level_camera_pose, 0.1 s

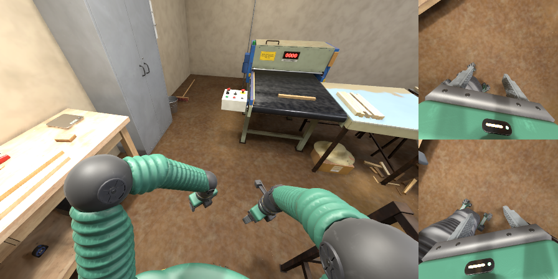R 195 699 273, -11 98 18, 84 0 54, 80. L -38 699 324, -11 98 17, 84 0 54, 80. Base. Head 12 42. Camera 922, 0 67 74, 100 0 0
R549675318489598518584500554080 L490675331489598517584500554080 B500500500 E500500

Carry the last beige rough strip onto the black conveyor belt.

B468497503
